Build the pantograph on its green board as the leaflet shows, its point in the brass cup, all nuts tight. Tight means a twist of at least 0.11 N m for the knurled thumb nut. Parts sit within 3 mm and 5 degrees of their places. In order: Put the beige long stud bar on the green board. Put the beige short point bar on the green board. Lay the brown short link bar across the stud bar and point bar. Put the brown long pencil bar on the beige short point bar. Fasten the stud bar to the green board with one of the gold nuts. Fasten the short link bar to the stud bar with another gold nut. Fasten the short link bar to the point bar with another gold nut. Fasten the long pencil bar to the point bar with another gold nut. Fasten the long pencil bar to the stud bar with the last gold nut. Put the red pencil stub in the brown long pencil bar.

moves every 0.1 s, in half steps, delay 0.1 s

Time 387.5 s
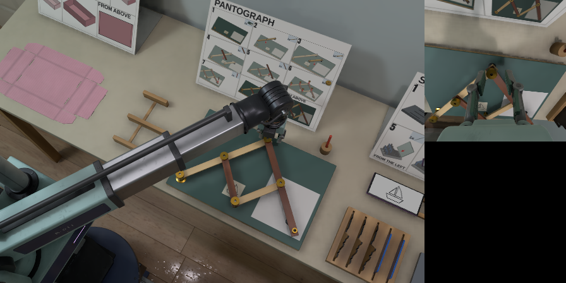C566 R532786378507599507594496465040e506730363

R641468462563548456500
R647476459570550458500
R641480459570546461500
R617482466562536469500
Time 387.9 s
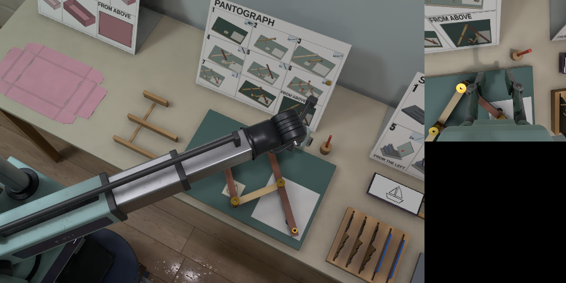C566 R552782374530590532582493444040e510731349

R587486472547528477500
R553492483
R526498492514508492500
hold
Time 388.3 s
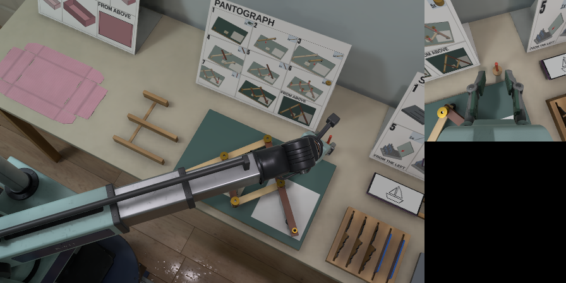C566 R565780370546575547573499431040e515736336

hold
hold
hold
hold
R507508507499500499500
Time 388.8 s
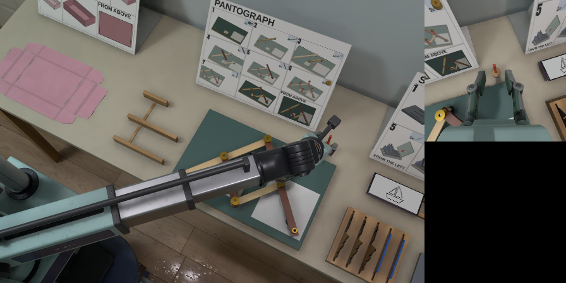C566 R566780369547574548572499431040e515737335

R512520516496500498500
R521532525
R523538527496502498500
R523538525
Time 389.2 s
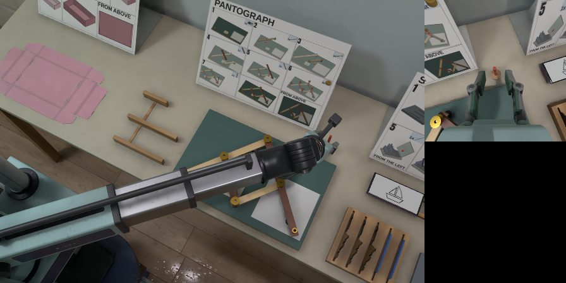C566 R568784372548574547572497431040e517740339

R521534522
R514522514
hold
hold
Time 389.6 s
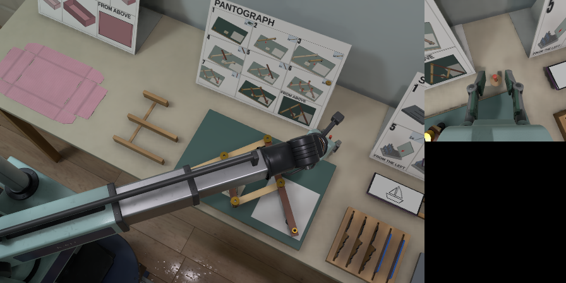C566 R571788375548575546572497430040e520744341

hold
R500500500500500500460
hold
hold
hold
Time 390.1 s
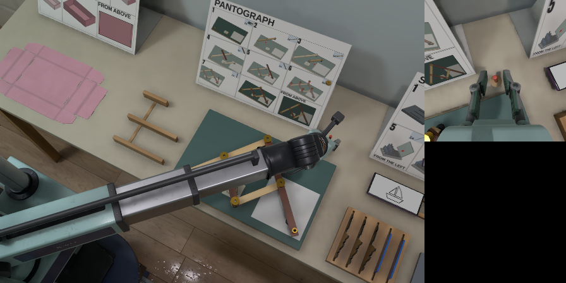C566 R571788375548575546572497430010e520744342

hold
hold
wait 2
R500484500
R500464500
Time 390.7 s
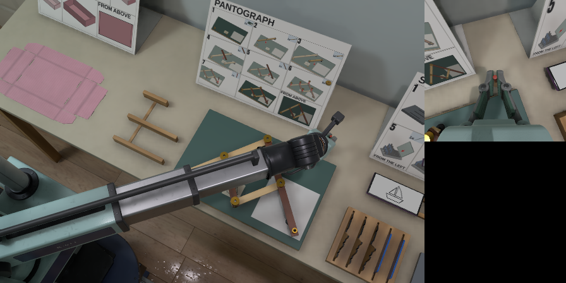C566 R571788375548575546572497430006e520744342

R499432499
R496410493
R485406467501504501500
R470416437501506501500
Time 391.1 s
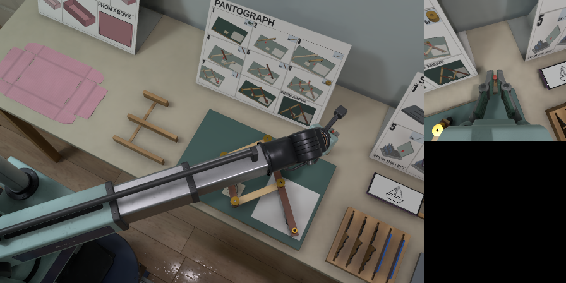C566 R570775374548575546571497430006e519733340

R455444404501510501500
R445470381503514500500
R438490366503516500500
R435496360503518500500
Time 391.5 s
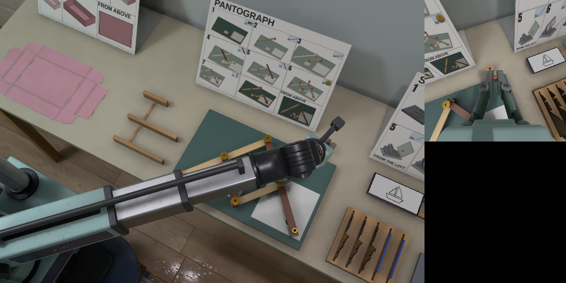C566 R564769360550574544567498426006e513728331

R434500358501518501500
R434500358500518500500
R435502360500516500500
R434500361500516500500
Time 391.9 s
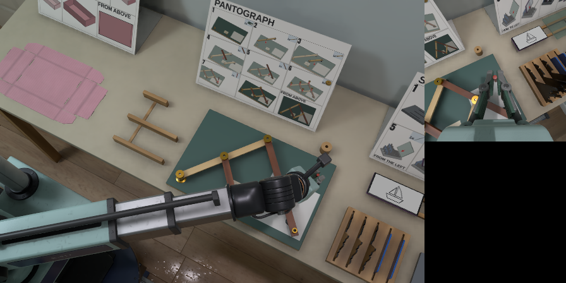C566 R552768334555574539559499419006e496728309

R438502368503516500500
R445502381503514500500
R457508408501512501500
R470512437
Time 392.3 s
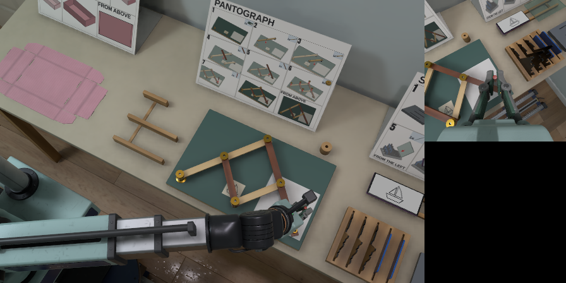C566 R544769316558573536553500415006e487728297

R484510466
hold
R497502494
hold
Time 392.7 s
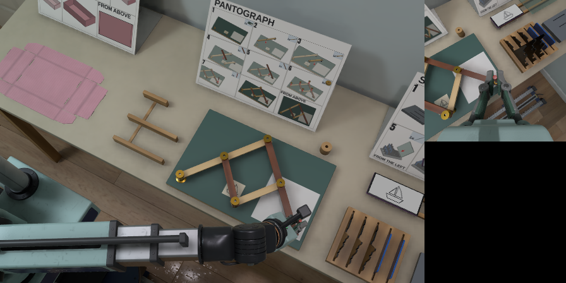C566 R541770311558574535551500414006e483729291

hold
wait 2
R500510500500502497500
R499518499
R499526499
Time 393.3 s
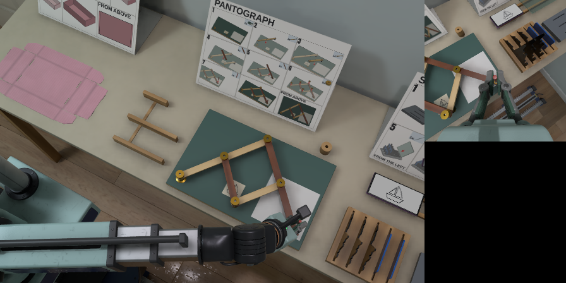C566 R541771310559573534551500414006e483730291

R500528500
R500532500
R500536500
R500540500
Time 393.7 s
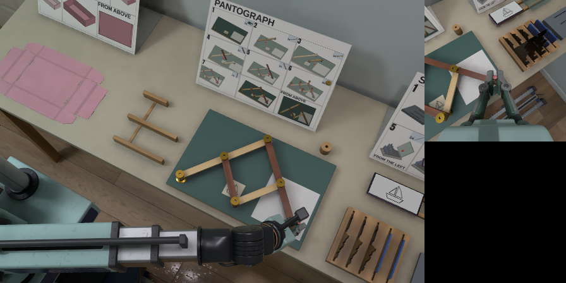C566 R541775310559573534550499414006e482733291

R500544500
R500542500
R501536501
R499524501
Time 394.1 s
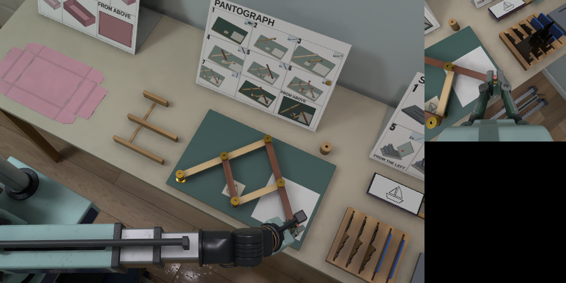C566 R541782310559573534550499414006e482740291

hold
R500504500
hold
hold
R500500500
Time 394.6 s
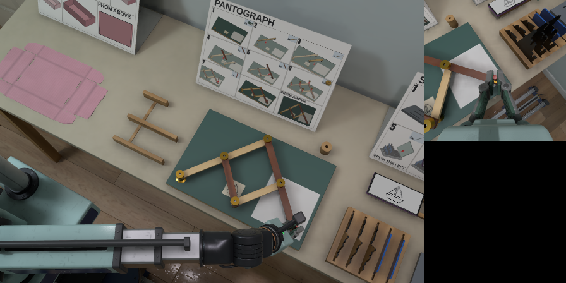C566 R541784310559573534550499414006e482741291

R500500500500500500534
hold
hold
hold
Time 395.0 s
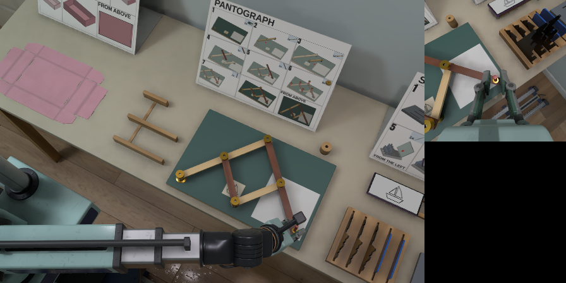C566 R541784310559573534550499414031e482741291

hold
hold
hold
hold
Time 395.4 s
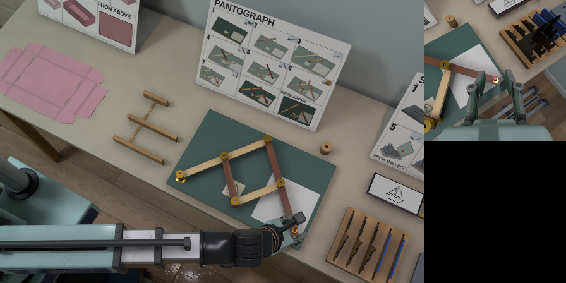C566 R541784310559573534550499414040e482741291

R490490496
R482478490
R468460481
R457446475
R447434471
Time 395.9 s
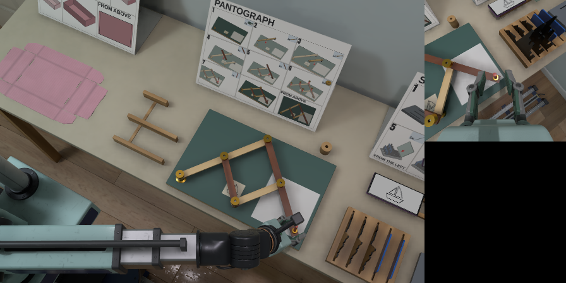C566 R538780309559573534550499414040e478737289

R441426468
R441422468
R444424468
R455438474
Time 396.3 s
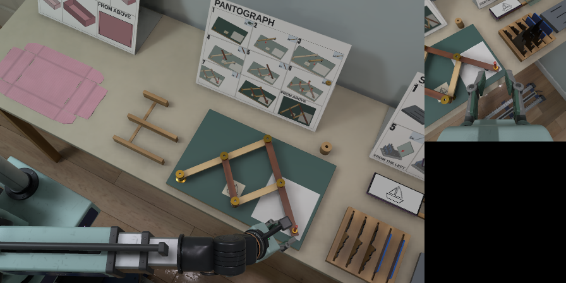C566 R530770304559573534550499414040e471730286

R468454481
R480472488
hold
hold
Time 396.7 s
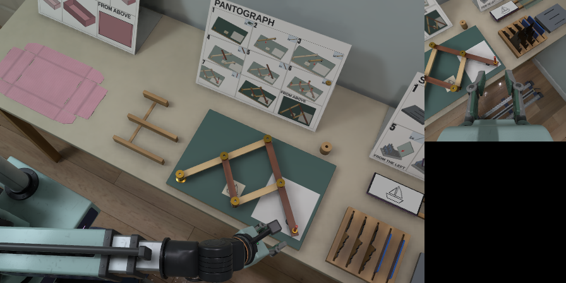C566 R524761300559573534550499414040e465722283

hold
hold
hold
hold
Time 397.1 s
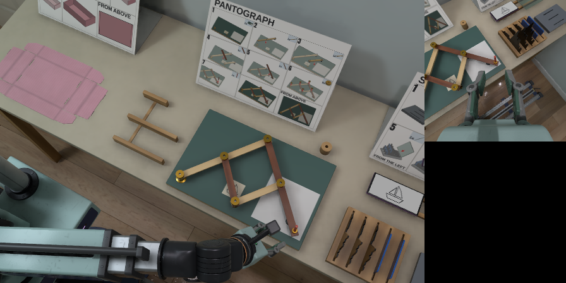C566 R523761300559573534550500414040e465722283

hold
hold
hold
hold
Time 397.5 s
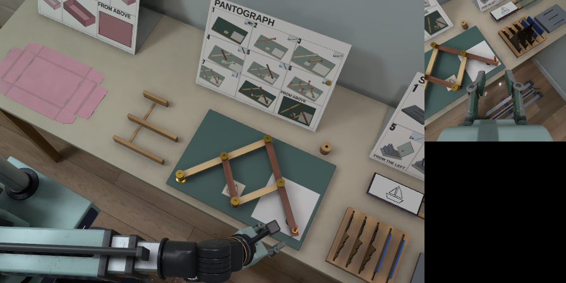C566 R523761300559573534550499414040e465722283

done
